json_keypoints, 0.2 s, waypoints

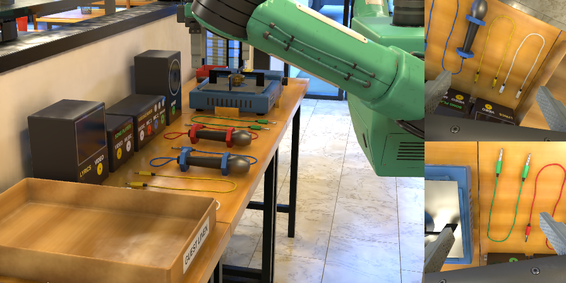R 396 -555 222, 0 0 -100, 0 100 0, 110. L 500 -25 302, 0 0 -100, 0 100 0, 110. Base. Camera 397 1294 541, 5 -95 -31, -100 -6 0
{"right": {"points": [396.1, -554.9, 342.3, 395.8, -619.6, 222.1, 395.8, -489.6, 222.5]}, "left": {"points": [500.8, -25.1, 421.9, 500.5, 40.2, 302.0, 500.4, -89.8, 301.7]}, "base": [0.0, 0.0, 0.000]}

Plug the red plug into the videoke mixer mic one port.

{"right": {"points": [398.4, -551.8, 337.2, 399.9, -596.8, 217.2, 400.7, -506.8, 217.3]}, "left": {"points": [500.5, -24.3, 422.1, 500.3, 40.8, 302.1, 500.2, -89.2, 302.0]}, "base": [-0.2, 0.2, 0.000]}
